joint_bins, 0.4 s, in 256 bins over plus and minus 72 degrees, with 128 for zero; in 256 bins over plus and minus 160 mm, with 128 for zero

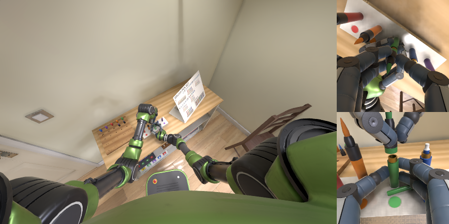R joints -19 3 52 113 -54 -38, 544 49 66, 88 46 -10, 46 -89 0, 8, tips 0 -12 144, 12 13 146, -12 13 146. L joints -19 12 88 9 -69 163, 550 47 122, -11 8 -99, 81 -57 -13, 4, tips 0 11 145, 12 -10 146, -12 -9 146. Torso joints 747. Base. Camera 103 -10 939, 53 -8 -84, -15 -99 0

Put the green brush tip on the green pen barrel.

128 128 128 128 128 128 0 128 128 128 128 128 128 128 128 128 129 129 125 136 126 112 0 128 128 128 128 128 128 128 128 128 128 128 128 128
